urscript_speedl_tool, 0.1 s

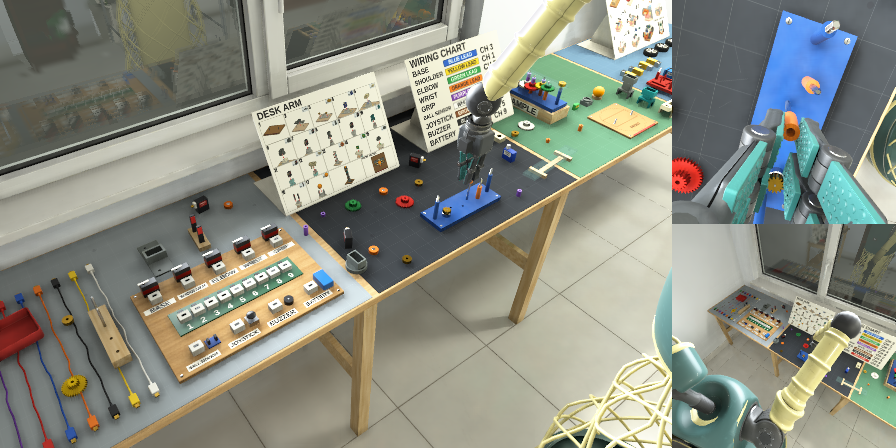R 368 905 1230, 0 100 1, 60 0 -80, 12. Base. Camera 1017, 0 66 75, 100 0 0

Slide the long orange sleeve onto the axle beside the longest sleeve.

speedl(in_tool([-0.006, 0.007, 0.131, 0.00, 0.00, 0.00]), a=5)
rq_move(233)
set_base([0.000, 0.000, 0.00])
